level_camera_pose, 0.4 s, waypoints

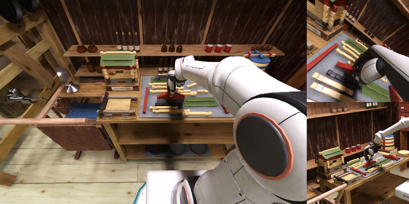R 111 541 571, 0 100 0, 2 0 100, 13, tips 21 48 176, 34 82 178, 9 83 178, -14 59 80, -31 59 73. Base. Camera 634, 0 74 67, 100 0 0
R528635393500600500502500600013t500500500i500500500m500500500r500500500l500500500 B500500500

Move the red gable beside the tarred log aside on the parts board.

R546630401500600499503501600000t502518494i498491497m499491496r499502499
